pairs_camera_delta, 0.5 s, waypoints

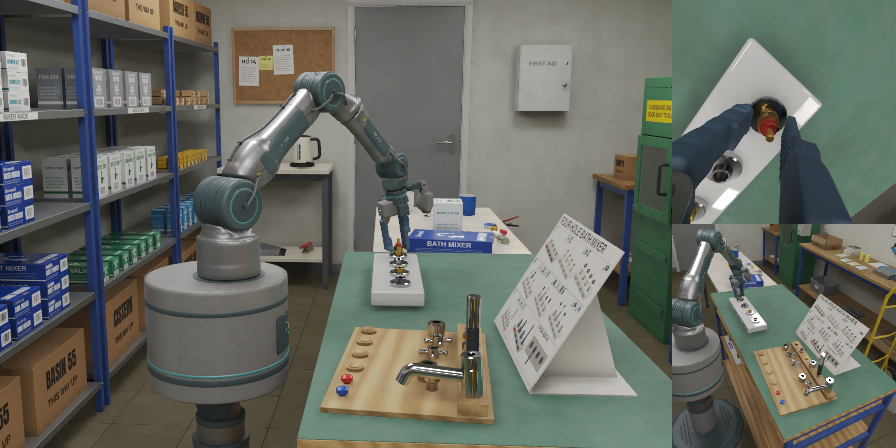R 208 65 2211, 17 96 23, 92 -23 30, 40. Base. Camera 528, 0 -98 -17

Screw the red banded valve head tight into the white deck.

position x=-13 y=-2 z=+11 rotation rx=+0.2 ry=-62.6 rz=-11.2 | base forward=+0 left=+0 turn_left=+0.0
